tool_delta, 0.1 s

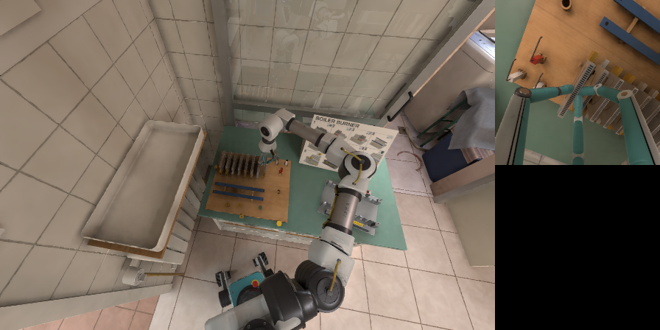R 94 887 532, 0 100 0, -99 0 17, 5, tips 0 -13 199, 5 5 197, -5 5 197. Base. Camera 991, 0 87 50, 100 0 0

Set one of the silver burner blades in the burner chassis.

R501494453500500500495t500515495i488492494m511492494 B500500500
